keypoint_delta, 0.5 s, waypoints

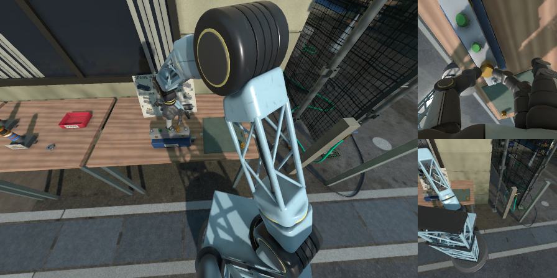R -193 639 547, 0 100 -1, 42 1 91, 21, tips 0 -24 175, 30 100 175, 0 20 177, -30 95 176. Base. Camera 1626, 0 82 57, 100 0 0

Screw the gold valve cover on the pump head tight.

R501500499492501534509500470t500514495i500500500m500478491r500500500
